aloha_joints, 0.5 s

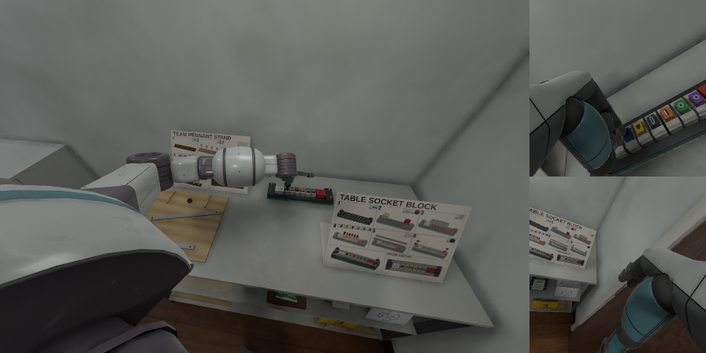R joints -56 51 130 138 117 -101 15, 152 -499 588, 0 0 -100, 100 0 0, 119, tips 21 -14 152, 30 130 154, 6 130 154. L joints 58 53 -65 107 25 -80 82, 686 296 85, 1 1 -100, -88 -48 -1, 0, tips 29 -55 100, 26 -60 154, 8 -54 93. Torso joints 547. Base. Head 34 44. Camera 125 46 730, 59 40 -70, 56 -83 0
[1.016, 0.918, -1.140, 1.863, 0.445, -1.390, 1.440, 0.00, 0.029, -0.055, 0.100, 0.026, -0.060, 0.154, 0.008, -0.054, 0.093, -0.981, 0.892, 2.261, 2.412, 2.046, -1.758, 0.264, 1.00, 0.021, -0.014, 0.152, 0.030, 0.130, 0.154, 0.006, 0.130, 0.154, 0.547, 0.000, 0.000, 0.000, 0.598, 0.772]

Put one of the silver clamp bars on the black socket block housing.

[1.040, 0.926, -1.147, 1.876, 0.470, -1.406, 1.436, 0.00, 0.029, -0.055, 0.099, 0.026, -0.060, 0.154, 0.008, -0.054, 0.093, -0.983, 0.893, 2.258, 2.413, 2.044, -1.757, 0.265, 1.00, 0.021, -0.014, 0.152, 0.030, 0.130, 0.154, 0.006, 0.130, 0.155, 0.548, 0.000, 0.000, 0.000, 0.597, 0.772]
